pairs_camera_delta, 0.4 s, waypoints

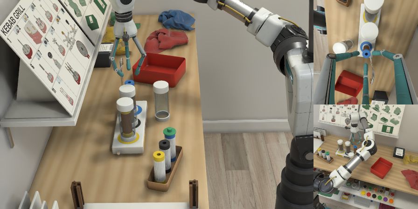R -102 -123 1721, 5 84 54, -91 -19 38, 46, tips 0 -30 199, 26 15 199, -25 14 200. Base. Camera 1042, -5 -84 -54

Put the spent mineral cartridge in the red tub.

position x=+0 y=+46 z=+37 rotation rx=+0.2 ry=-0.2 rz=+0.2 grip=-1 thumb thumb_x=+0 thumb_y=+0 thumb_z=+0 index index_x=+1 index_y=+0 index_z=+0 middle middle_x=+0 middle_y=+0 middle_z=+0 | base forward=+0 left=+0 turn_left=+0.0
